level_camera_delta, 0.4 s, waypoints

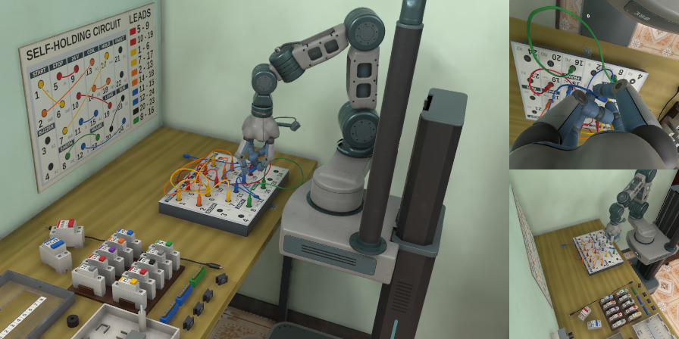R 58 760 1458, 0 100 0, -80 0 -60, 0, tips 0 28 121, 10 0 156, 0 43 158, -10 0 156. Base. Camera 870, 3 47 88, 100 -6 0

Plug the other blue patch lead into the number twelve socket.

R509501507515500481501t500500500i485500491m500500500r514500492 B500500500
